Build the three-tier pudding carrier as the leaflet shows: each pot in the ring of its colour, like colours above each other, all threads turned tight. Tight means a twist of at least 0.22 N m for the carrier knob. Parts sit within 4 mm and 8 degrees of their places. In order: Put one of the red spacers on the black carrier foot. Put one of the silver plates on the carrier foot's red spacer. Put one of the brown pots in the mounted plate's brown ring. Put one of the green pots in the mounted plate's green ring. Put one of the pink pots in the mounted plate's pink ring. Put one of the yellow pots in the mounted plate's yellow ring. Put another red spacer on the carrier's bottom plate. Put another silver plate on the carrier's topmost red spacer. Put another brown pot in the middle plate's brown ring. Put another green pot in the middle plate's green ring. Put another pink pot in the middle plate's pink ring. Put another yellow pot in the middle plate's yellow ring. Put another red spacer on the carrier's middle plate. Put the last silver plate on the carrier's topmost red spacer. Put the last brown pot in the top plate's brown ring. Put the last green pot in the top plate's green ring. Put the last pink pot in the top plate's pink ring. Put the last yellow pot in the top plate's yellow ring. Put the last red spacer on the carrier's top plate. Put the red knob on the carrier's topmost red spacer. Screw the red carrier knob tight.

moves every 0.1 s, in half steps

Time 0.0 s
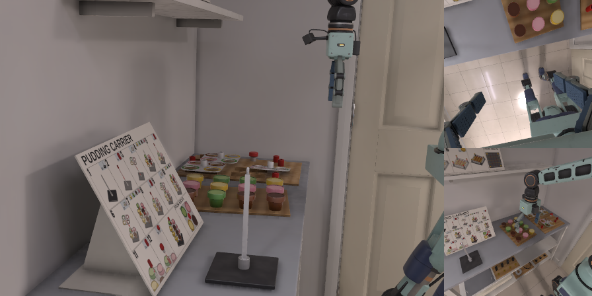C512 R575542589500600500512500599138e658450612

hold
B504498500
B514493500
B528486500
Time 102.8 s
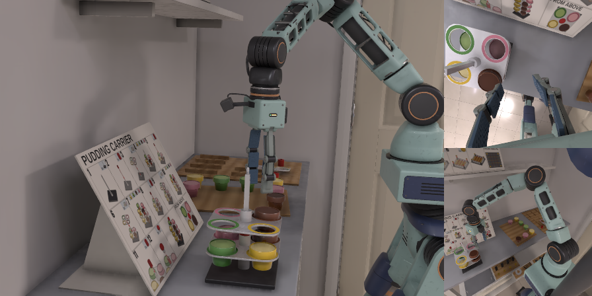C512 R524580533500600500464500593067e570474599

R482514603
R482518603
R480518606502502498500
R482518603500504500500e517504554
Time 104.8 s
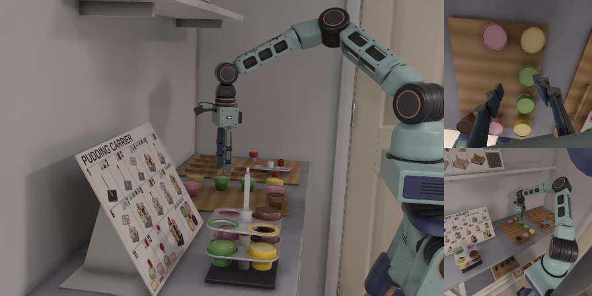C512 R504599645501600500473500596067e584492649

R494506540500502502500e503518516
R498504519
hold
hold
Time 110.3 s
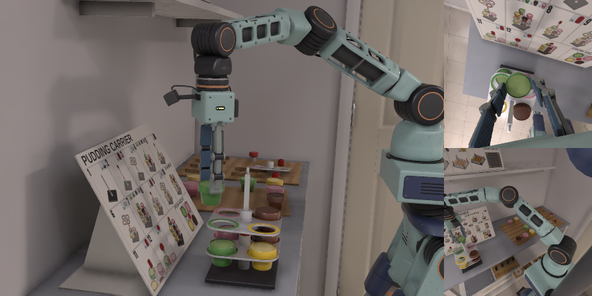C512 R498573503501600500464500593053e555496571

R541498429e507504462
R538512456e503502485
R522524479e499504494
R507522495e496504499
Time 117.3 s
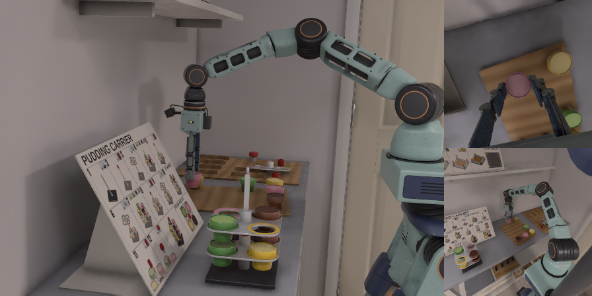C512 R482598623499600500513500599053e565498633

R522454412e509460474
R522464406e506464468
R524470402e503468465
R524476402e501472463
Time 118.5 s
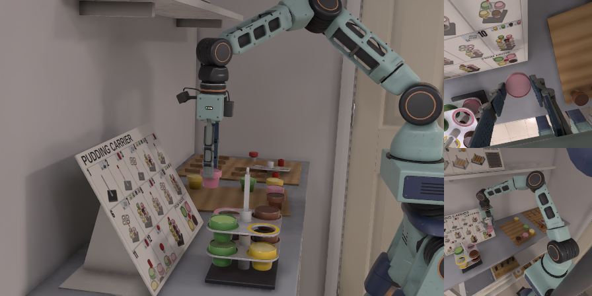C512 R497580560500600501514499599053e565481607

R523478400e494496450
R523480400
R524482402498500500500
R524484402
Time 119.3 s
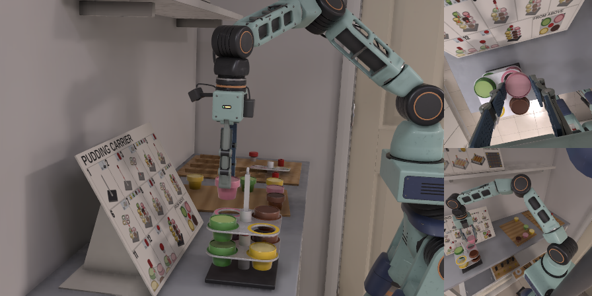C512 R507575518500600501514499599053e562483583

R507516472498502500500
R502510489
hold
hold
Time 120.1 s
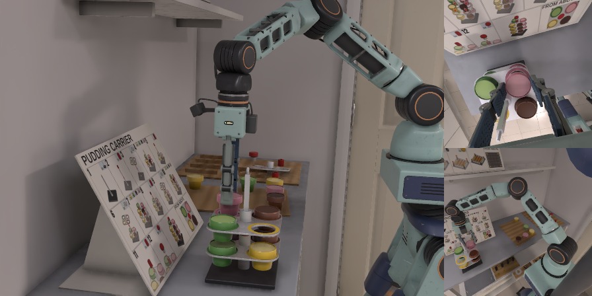C512 R508583515500600500515500599053e559486581

R500534500
R500524500500500500514
R500512500
R500502500
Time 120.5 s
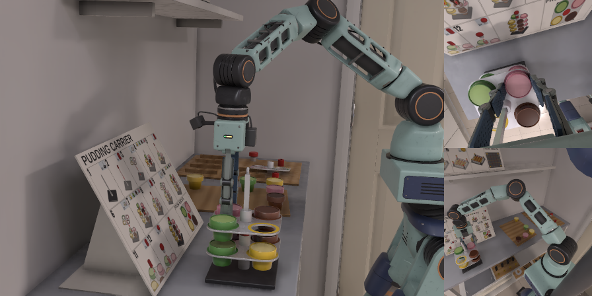C512 R508589515500600500515500599060e558488580

hold
R500496502
R499482506
R497464515
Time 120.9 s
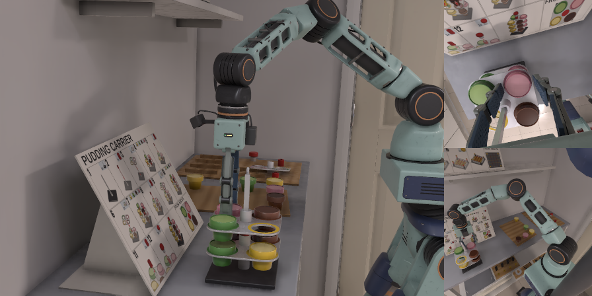C512 R508587516500600500515500599067e559487581

R492456542e513480534
R486460574e514476552
R482476597e516476560
R481494602502498500500e514484560
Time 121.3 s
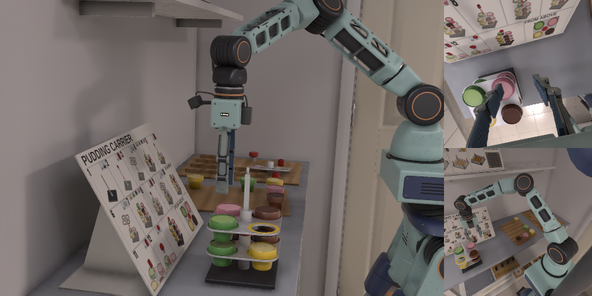C512 R505579530500600500515500599067e562482591

R481508602
R479512600
R479516602
R480520604
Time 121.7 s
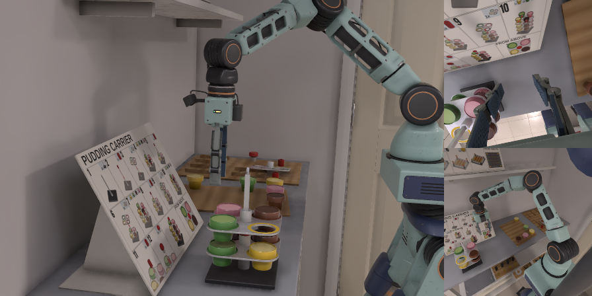C512 R501582552500600500514500599067e565480604

R480520604e509508555
R482518603e507512556
R482518603
R481516602
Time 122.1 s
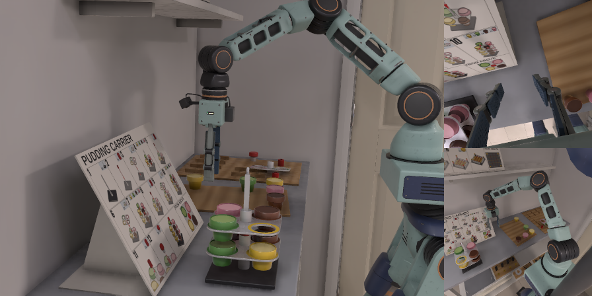C512 R496586575500600500514500599067e567482615

R481518602
R479518602500498500500
R480518604e503524548
R480518604e503528546
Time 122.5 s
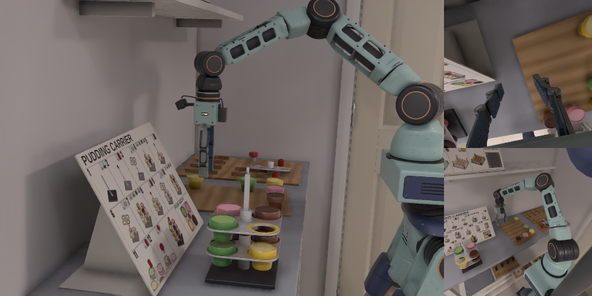C512 R492590598500600500513500599067e569486626

R481518602e502528540
R481518602502500500500e501528536
R482518603e499530535
R481518602e498534533
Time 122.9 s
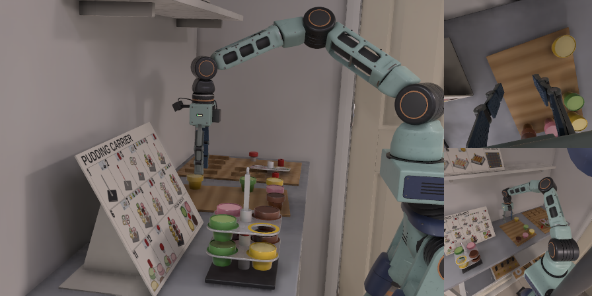C512 R488594620501600500513500599067e569493634

R481518600e498538531
R481518600
R484516593
R486514582
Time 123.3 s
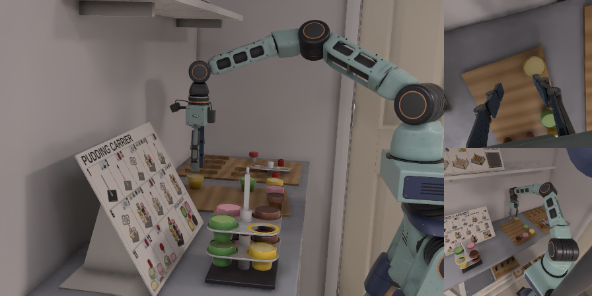C512 R484598642501600500513500599067e568502640

R489510559
R493508538
R495504517
hold
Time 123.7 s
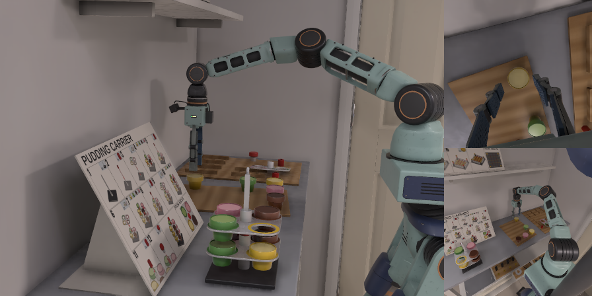C512 R482600651500600500513500599067e566506642

hold
hold
R500510500
R500522502
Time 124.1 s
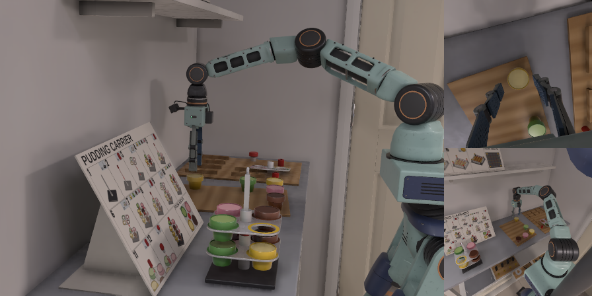C512 R482600651500600500513500599067e566506642

R498532502
R498536502
R500532500
R500520500
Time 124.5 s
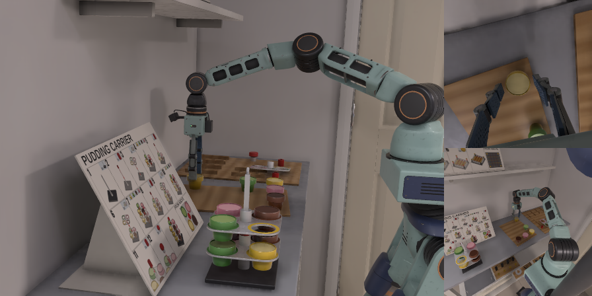C512 R482607652500600500513500599067e565510642

R500508500
hold
R500500500500500500479
hold
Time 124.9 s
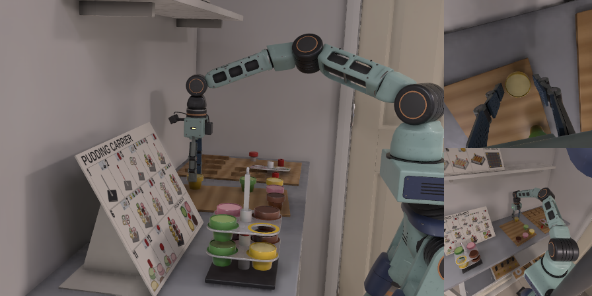C512 R482608652500600500513500599066e565510642

hold
hold
hold
hold
R500498500
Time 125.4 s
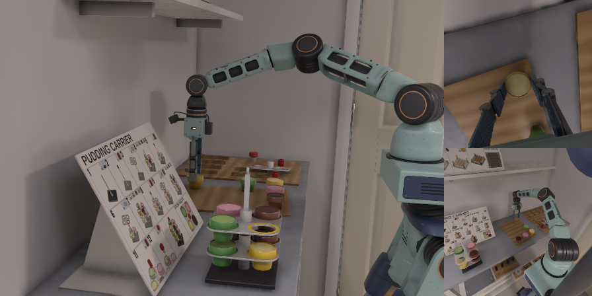C512 R482608652500600500513500599053e565510642

R502480498500500500490e505494505
R503456493
R510432476
R516420456
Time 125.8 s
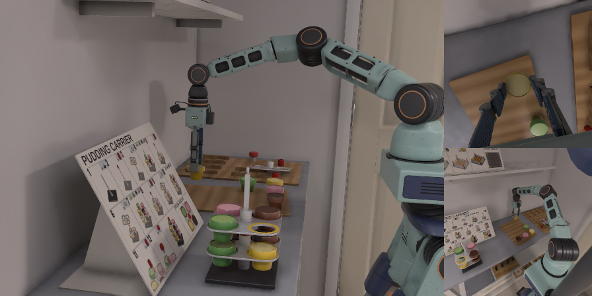C512 R483598648500600501513499599053e567505642

R526424434
R533440418
R537458407e526444479
R536472401
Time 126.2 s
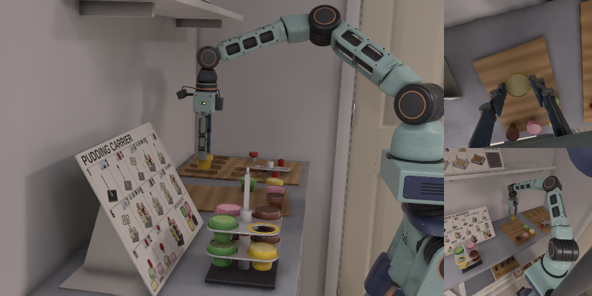C512 R490586630499600501513499599053e574490638

R537482399
R539486397
R539488399e513464471
R539490399e510468469
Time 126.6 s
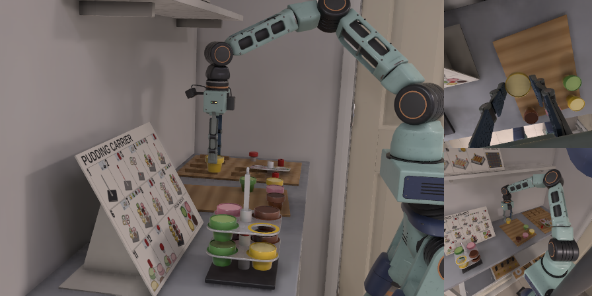C512 R499583607500600501513499599053e577480630

R539490399e508470466
R537488397e507472462
R539490399e504474460
R541490398e504478458
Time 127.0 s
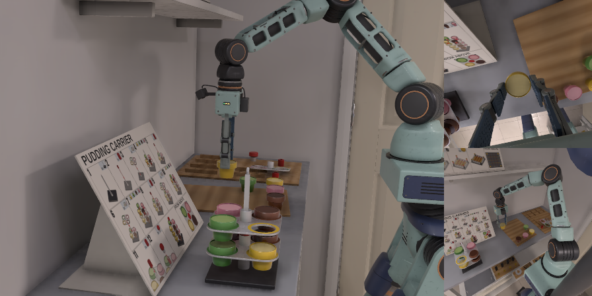C512 R508581585500600501513499599053e579474622

R539490399e502480459
R539490397e500484457
R539490399e498486458
R539488397e497488456
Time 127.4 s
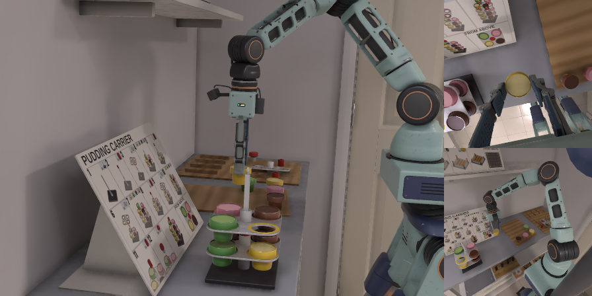C512 R516578563500600501513499599053e579470612

R541488396498502500500e497490454
R539490399e495492454
R540488401e493496453
R539488397e490500449
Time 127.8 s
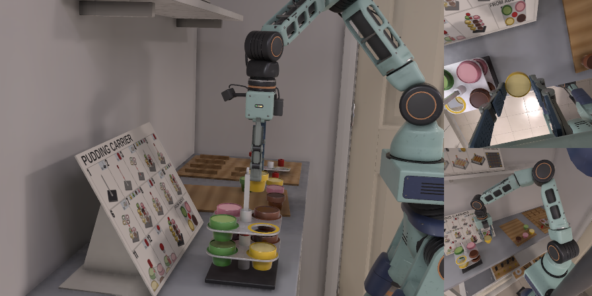C512 R525576540500600501514499599053e578468601

R537490397e488504447
R533490398e483508446
R529488397e481512443
R522488394e480518439
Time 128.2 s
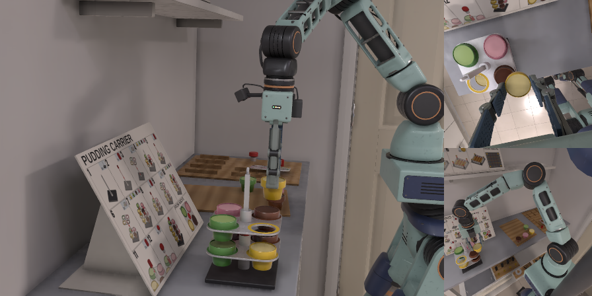C512 R532573517500600501514499599053e574470589

R506488393e475528434
R488490398e470538430
R470500410e467548433
R459514428498502500500
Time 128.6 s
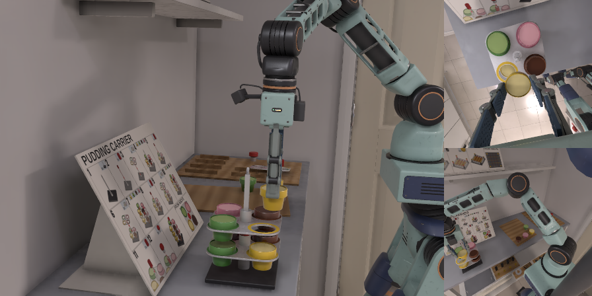C512 R528573496501600501514499599053e567479573

R469522457
R484526483
R495516497
hold
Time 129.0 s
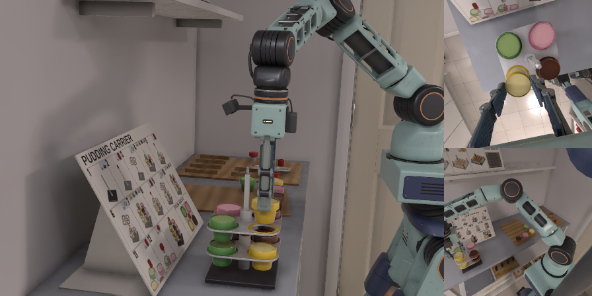C512 R525577492500600500515500599053e564484567

hold
hold
R500516500
R498534500
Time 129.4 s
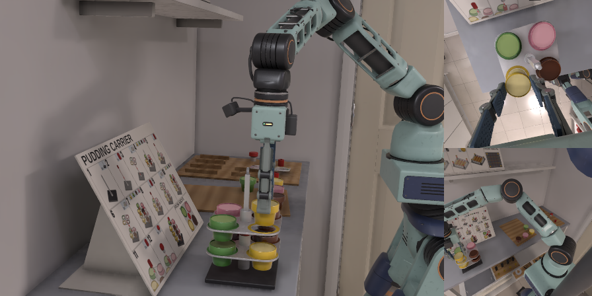C512 R525580492500600500515499599053e564485567

R498542498
R500542500
R500534500
R500522500500500500514
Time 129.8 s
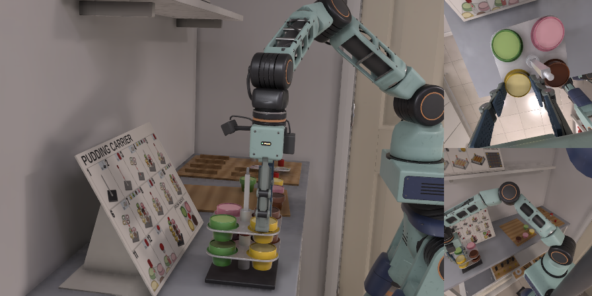C512 R525588492500600500515499599053e562488566

R500510500
hold
hold
R500496502
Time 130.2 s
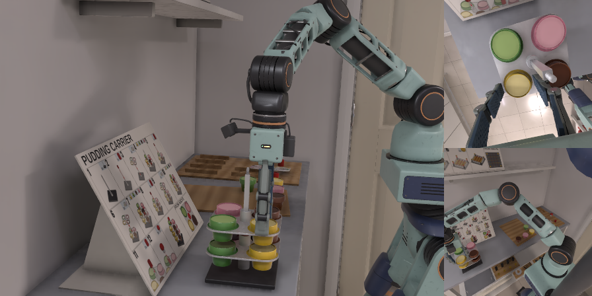C512 R525589492500600501515499599067e561488566

R501480506
R505464515500502500500e510478520
R512454542498506502500e519458545
R520454571500510502500e533442563
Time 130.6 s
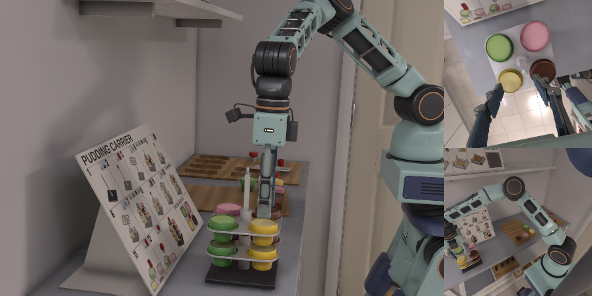C512 R527581499499600500518500598067e564483571

R528468592500514502500e542438569
R530488600500516502500
R531500604502516502500
R531506604502516502471
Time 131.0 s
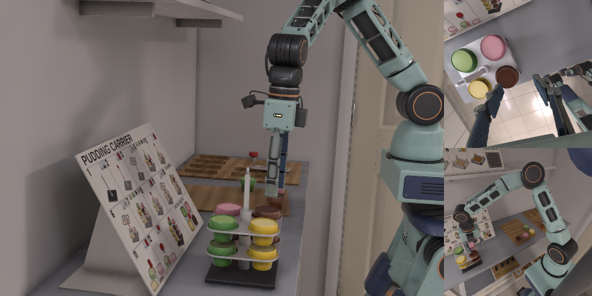C512 R533578521497600500529501596067e575469586

R531510604502516500500e553460551
R529510604502516500500e554466546
R528510602502516502500e559466539
R531512604502516502500e563468530
